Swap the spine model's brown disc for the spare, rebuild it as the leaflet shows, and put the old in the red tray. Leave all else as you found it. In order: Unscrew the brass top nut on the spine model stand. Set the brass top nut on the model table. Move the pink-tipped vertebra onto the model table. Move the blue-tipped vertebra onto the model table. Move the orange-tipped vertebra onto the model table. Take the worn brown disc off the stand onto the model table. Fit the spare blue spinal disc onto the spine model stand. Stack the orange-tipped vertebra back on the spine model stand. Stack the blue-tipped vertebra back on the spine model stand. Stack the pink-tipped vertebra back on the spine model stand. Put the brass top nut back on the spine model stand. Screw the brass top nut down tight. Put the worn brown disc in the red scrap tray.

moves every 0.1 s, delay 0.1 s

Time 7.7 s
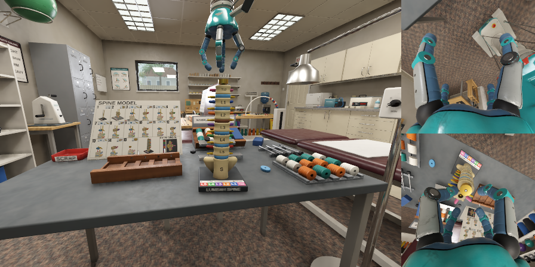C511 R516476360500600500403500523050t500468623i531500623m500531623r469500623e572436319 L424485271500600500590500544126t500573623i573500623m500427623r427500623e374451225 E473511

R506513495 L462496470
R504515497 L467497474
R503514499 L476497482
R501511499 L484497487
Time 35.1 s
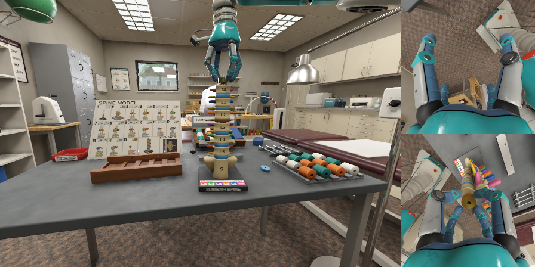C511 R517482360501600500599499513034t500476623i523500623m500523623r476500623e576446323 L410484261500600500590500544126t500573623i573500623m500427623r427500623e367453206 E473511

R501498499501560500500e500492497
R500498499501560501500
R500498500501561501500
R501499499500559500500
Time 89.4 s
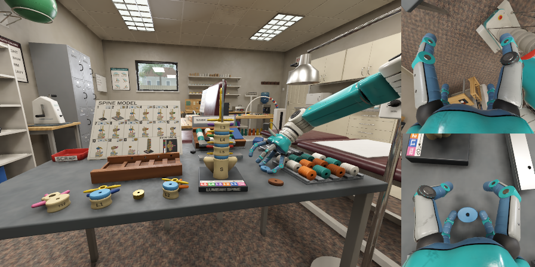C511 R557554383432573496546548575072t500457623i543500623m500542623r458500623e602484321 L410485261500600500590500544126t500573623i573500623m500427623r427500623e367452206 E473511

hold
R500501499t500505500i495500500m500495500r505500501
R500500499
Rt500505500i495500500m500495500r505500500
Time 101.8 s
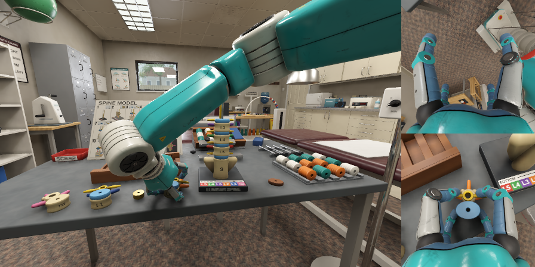C511 R482554347521568570553552433049t500474621i523500621m500537623r463500623e528477322 L410485261500600500590500544126t500573623i573500623m500427623r427500623e367452206 E473511

hold
R500497500i499500500
R500490500m500486497e501490500
R501482499
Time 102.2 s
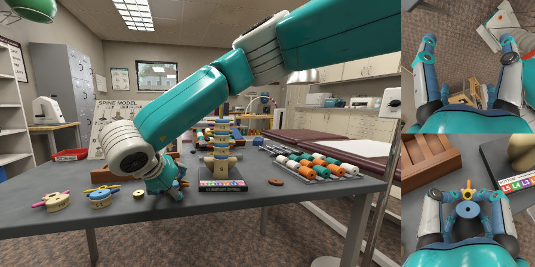C511 R482552348521568570553552433047t500477620i519500619m500537623r463500623e528476322 L410485261500600500590500544126t500573623i573500623m500427623r427500623e367452206 E473511

R501470499
R501460500
R501452500500499500500
R501448499500497500500
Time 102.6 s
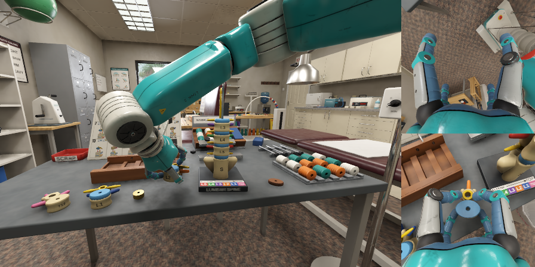C511 R482537347521568570554552434047t500477620i519500620m500537623r464500623e532465323 L410485261500600500590500544126t500573623i573500623m500427623r427500623e367452206 E473511

R502447499501496500500
R503447500501494499500
R503448500501493499500
R504447500501493500500e519466494
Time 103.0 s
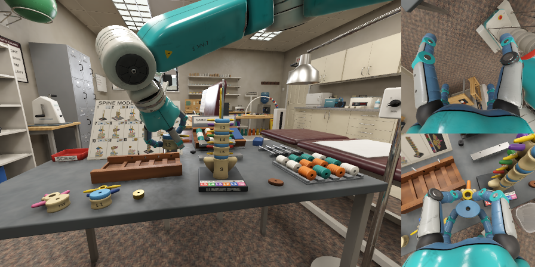C511 R483512348514567573560553440047t500477620i519500620m500537623r464500623e539451322 L410485261500600500590500544126t500573623i573500623m500427623r427500623e367452206 E473511

R504447499501493500500
R503446500502493500500
R503447500502493500500
R504447500501493499500
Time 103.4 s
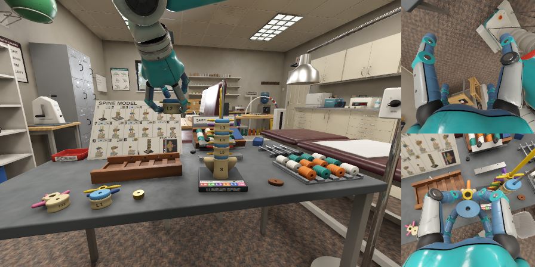C511 R484492348507566575565554447047t500477620i519500620m500537623r464500623e548438319 L410485261500600500590500544126t500573623i573500623m500427623r427500623e367452206 E473511

R506449501501493499500
R510452503501494500500
R520462507501495500500
R529475512501496500500
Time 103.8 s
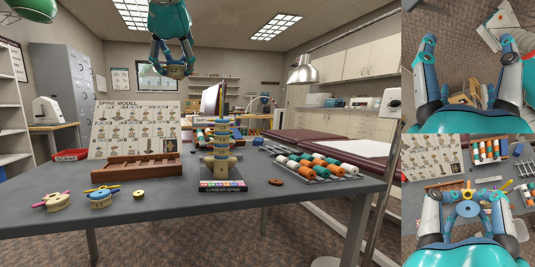C511 R489473349500565576571554454047t500477620i519500620m500537623r464500623e560431316 L410485261500600500590500544126t500573623i573500623m500427623r427500623e367452206 E473511

R534486515e538497497
R536494516
R535498515
R536499515
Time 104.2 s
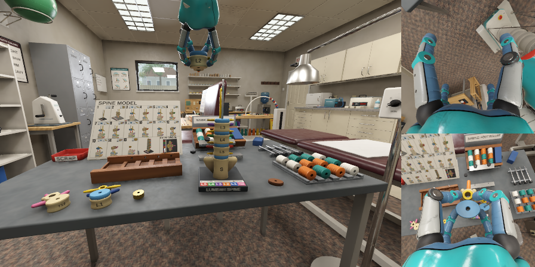C511 R506470357498565576571554456047t500477620i519500620m500537623r464500623e576432315 L410485261500600500590500544126t500573623i573500623m500427623r427500623e367452206 E473511

R535500515
R531501514
R521505509
R510509504
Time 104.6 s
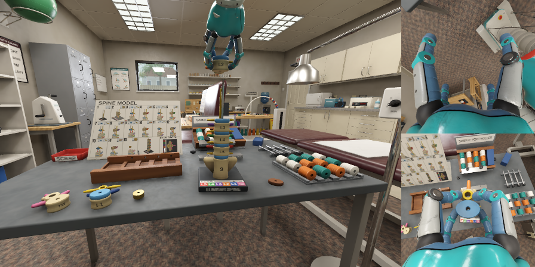C511 R516471362498565576571554456047t500477620i519500620m500537623r464500623e588435314 L410484261500600500590500544126t500573623i573500623m500427623r427500623e367452206 E473511

R503507501
R501501499
hold
hold
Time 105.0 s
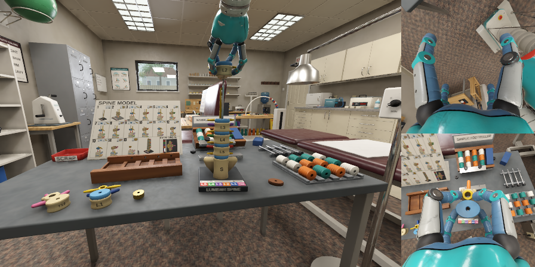C511 R517473362498565576571554456047t500477620i519500620m500537623r464500623e589436314 L410485261500600500590500544126t500573623i573500623m500427623r427500623e367452206 E473511

hold
R499501499
R499504498
R499505498
R500504499
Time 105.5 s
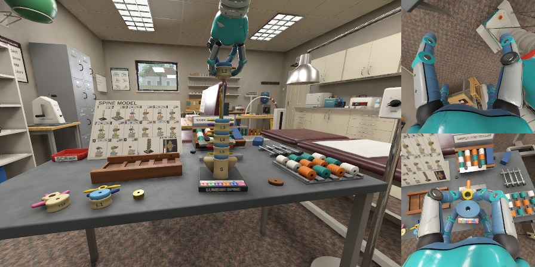C511 R517475362498565576571554455047t500477620i519500620m500537623r464500623e589437315 L410485261500600500590500544126t500573623i573500623m500427623r427500623e367452206 E473511

hold
hold
hold
R500504499
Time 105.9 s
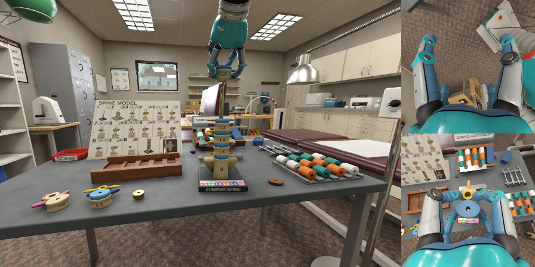C511 R517476362498565576571554456047t500477620i519500620m500537623r464500623e589437315 L410485261500600500590500544126t500573623i573500623m500427623r427500623e367452206 E473511

R500509499
R500511499e499501501
R500509499
R500506499
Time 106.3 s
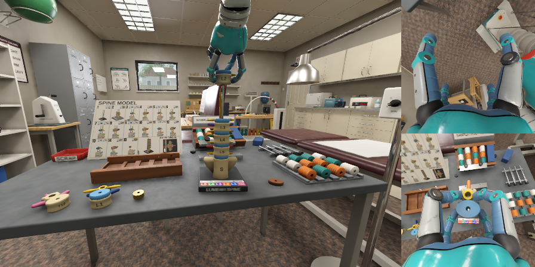C511 R517480362499564577571554456047t500477620i519500620m500537623r464500623e588438315 L410485261500600500590500544126t500573623i573500623m500427623r427500623e367452206 E473511

R500508499
R500509499
R500511499
R500514499
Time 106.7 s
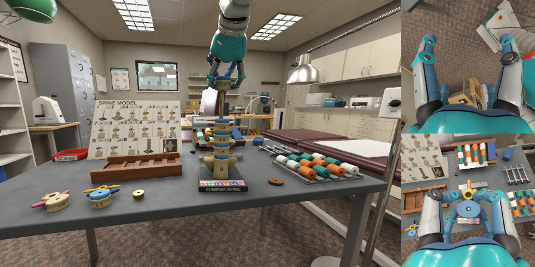C511 R517484362499565576571554456047t500477620i519500620m500537623r464500623e588439316 L410485261500600500590500544126t500573623i573500623m500427623r427500623e367452206 E473511

R500516499
R500519499
R500521499
R500523499
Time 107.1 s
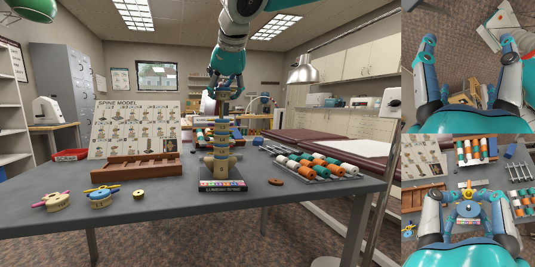C511 R517492362499564576571554456047t500477620i519500620m500537623r464500623e587443319 L410485261500600500590500544126t500573623i573500623m500427623r427500623e367452206 E473511

R500522499e496507505
R500517499e497504503
R500511499
R500505499
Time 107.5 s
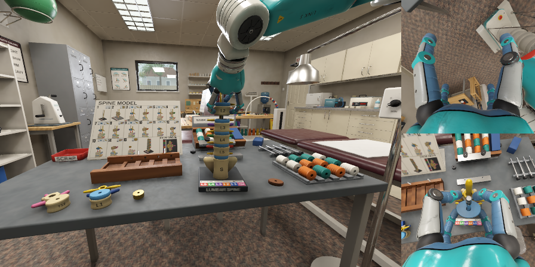C511 R517501362499564576571554456047t500477620i519500620m500537623r464500623e586445320 L410484261500600500590500544126t500573623i573500623m500427623r427500623e367452206 E473511

hold
hold
Rt500499501r513500497
Rt500492502i509500502m500493499r506500499
Rt500478504i524500504m500508501r491500501
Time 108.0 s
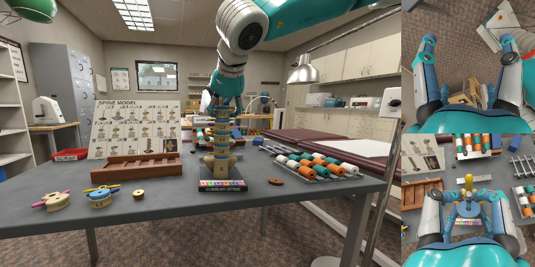C511 R517502362499564576571554456049t500475621i521500620m500537623r464500623e585446320 L410484261500600500590500544126t500573623i573500623m500427623r427500623e367452206 E473511

Rt500470502i534500503m500518500r481500500
Rt500476501i529500502m500519500r480500500
Ri518500499m500513499
Rr494500499
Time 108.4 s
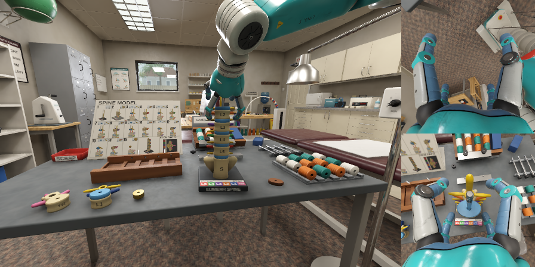C511 R516502362499564576571554456096t500445624i554500624m500555624r445500623e585446320 L410484261500600500590500544126t500573623i573500623m500427623r427500623e367452206 E473511

Ri503500499
Ri501500500
hold
R501498498
R501497492
R501495484
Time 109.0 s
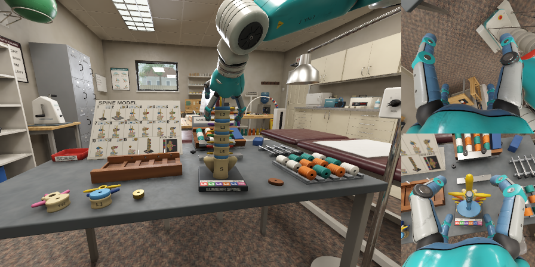C511 R517502361499564576571554455099t500444624i557500623m500557623r444500623e586445320 L410484261500600500590500544126t500573623i573500623m500427623r427500623e367452206 E473511

R501495470
R501497459
R496499454500499500500
R489502454499498500500e474490502
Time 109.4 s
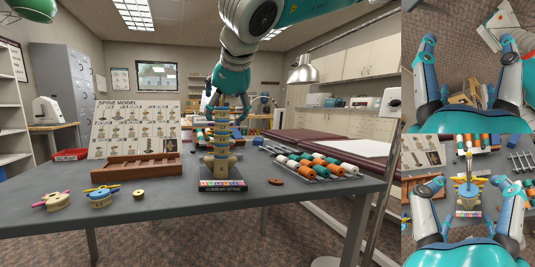C511 R516501345498564577571555456099t500444624i556500623m500557623r444500623e583443320 L410484261500600500590500544126t500573623i573500623m500427623r427500623e367452206 E473511

R475508465499497500500
R462514480499495500500
R454517493499494500500
R452518499499494499500
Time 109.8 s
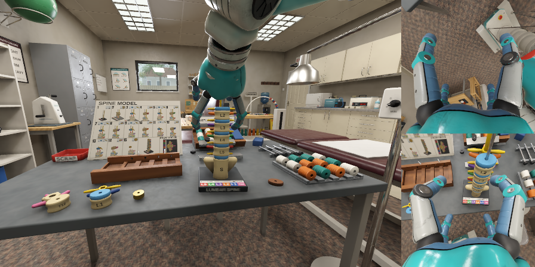C511 R501507335493565576574554460099t500444624i556500623m500557623r444500623e564444323 L410485261500600500590500544126t500573623i573500623m500427623r427500623e367452206 E473511

R452517501499494500500e458513503
R452517501499493500500e460513500
R453517501499493500500e463515499
R453517501499493500500e465518498
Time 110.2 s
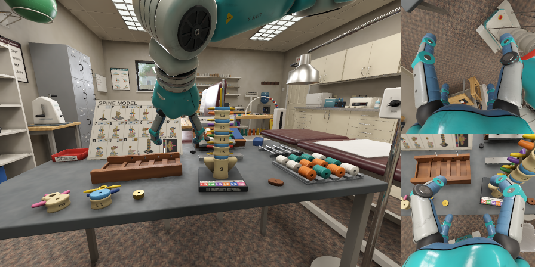C511 R480515337487566574578553467099t500444624i556500623m500557623r444500623e547450324 L410485261500600500590500544126t500573623i573500623m500427623r427500623e367452206 E473511

R452518501500493501500e465519496
R453517502500493501500e466517493
R453517502499493500500
R454517501499494500500
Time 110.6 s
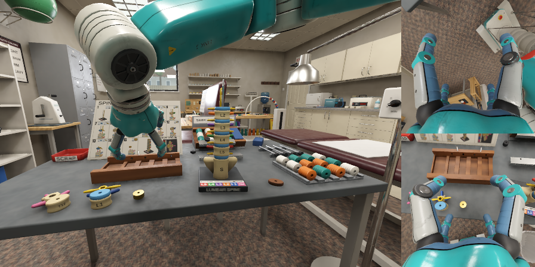C511 R461522338480567572581552473099t500444624i556500623m500557623r444500623e531458321 L410485261500600500590500544126t500573623i573500623m500427623r427500623e367452206 E473511

R455520501500494500500
R459523501500494500500
R469528501500495501500
R479533500500497501500
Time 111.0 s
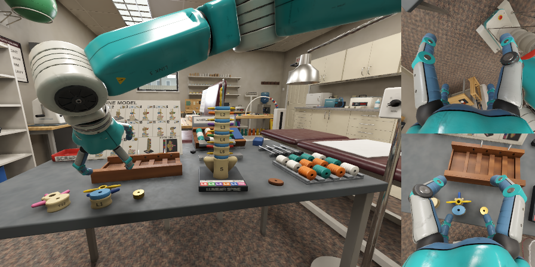C511 R442532339475568569583552479099t500444624i556500623m500557623r444500623e519469316 L410484261500600500590500544126t500573623i573500623m500427623r427500623e367452206 E473511

R489528500
R496519499500499500500
R500509499
hold
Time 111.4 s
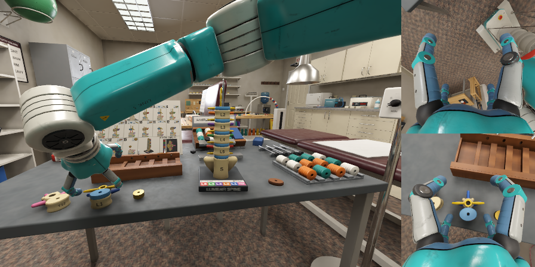C511 R438543339473568568584552481099t500444624i556500623m500557623r444500623e516476314 L410484261500600500590500544126t500573623i573500623m500427623r427500623e367452206 E473511

hold
hold
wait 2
R500498500
hold
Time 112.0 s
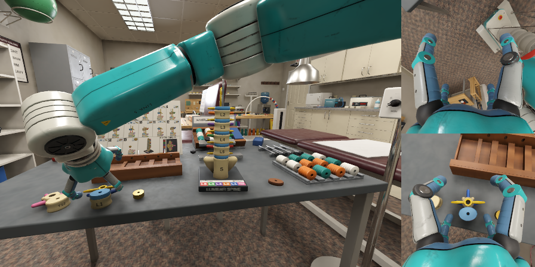C511 R438543339473568568583552481099t500444624i556500623m500557623r444500623e516476314 L410484261500600500590500544126t500573623i573500623m500427623r427500623e367452206 E473511

hold
hold
R501507498t500508499i492500500m500491500r510500500
R501516497499499500500t500512499i488500500m500488500r513500500
R501520497i488500500m500488500r513500501
